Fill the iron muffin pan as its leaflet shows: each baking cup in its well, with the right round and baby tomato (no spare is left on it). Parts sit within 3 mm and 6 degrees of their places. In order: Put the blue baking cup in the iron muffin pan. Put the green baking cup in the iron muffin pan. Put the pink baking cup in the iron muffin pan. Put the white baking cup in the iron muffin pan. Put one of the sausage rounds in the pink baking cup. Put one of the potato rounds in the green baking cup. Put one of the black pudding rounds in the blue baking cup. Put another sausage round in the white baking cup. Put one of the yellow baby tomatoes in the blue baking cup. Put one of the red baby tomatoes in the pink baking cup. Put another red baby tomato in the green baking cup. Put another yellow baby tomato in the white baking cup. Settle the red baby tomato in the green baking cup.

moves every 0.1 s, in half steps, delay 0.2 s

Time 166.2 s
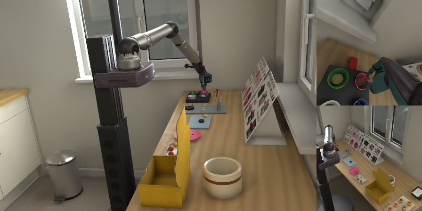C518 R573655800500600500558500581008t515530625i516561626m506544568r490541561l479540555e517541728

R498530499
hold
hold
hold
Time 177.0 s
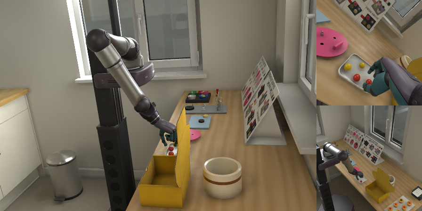C518 R502658595500600500599500485018t515524624i515570625m506544574r490540566l478539559e437528582

hold
hold
hold
hold
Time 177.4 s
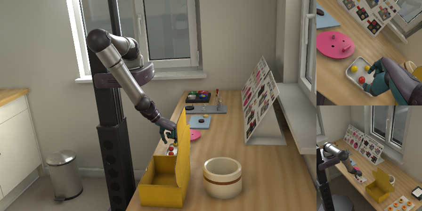C518 R503658599500600500599500489018t515524624i515570625m506544574r490540566l478539559e439529581

R500516503
R500532503
R500542503
R499538502
R499526502
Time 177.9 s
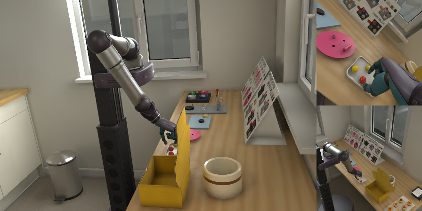C518 R503661600500600500599500489018t515524624i515570625m506544574r490540566l478539559e439532580

hold
hold
hold
hold
